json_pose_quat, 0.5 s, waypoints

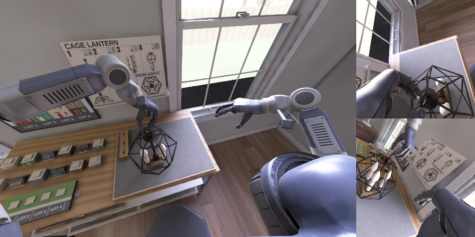R 384 -333 314, 22 27 -94, 60 72 34, 93, tips 15 -7 124, 24 101 126, 7 101 126, -10 40 66, -22 39 60. L 438 16 331, -15 31 -94, -42 84 35, 22, tips 15 -28 124, 24 -65 126, 6 -66 125, -10 -40 66, -21 -39 60. Base. Camera 109 -24 706, 65 -19 -74, -28 -96 0
{"right": {"position": [0.384, -0.333, 0.314], "rotation": [0.058, 0.334, 0.926, 0.165], "gripper": 0.093, "thumb": [0.015, -0.007, 0.124], "index": [0.024, 0.101, 0.126], "middle": [0.007, 0.101, 0.126], "ring": [-0.010, 0.040, 0.066], "little": [-0.022, 0.039, 0.060]}, "left": {"position": [0.438, 0.016, 0.331], "rotation": [0.036, 0.223, -0.959, -0.172], "gripper": 0.022, "thumb": [0.015, -0.028, 0.124], "index": [0.024, -0.065, 0.126], "middle": [0.006, -0.066, 0.125], "ring": [-0.010, -0.040, 0.066], "little": [-0.021, -0.039, 0.060]}, "base": [0.000, 0.000, 0.000]}

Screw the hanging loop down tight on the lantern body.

{"right": {"position": [0.385, -0.333, 0.314], "little": [-0.021, 0.039, 0.060]}, "left": {"position": [0.437, 0.018, 0.304], "rotation": [0.063, 0.364, -0.915, -0.163], "gripper": 0.011, "thumb": [0.015, -0.033, 0.124], "index": [0.024, -0.060, 0.126], "middle": [0.006, -0.061, 0.125]}}
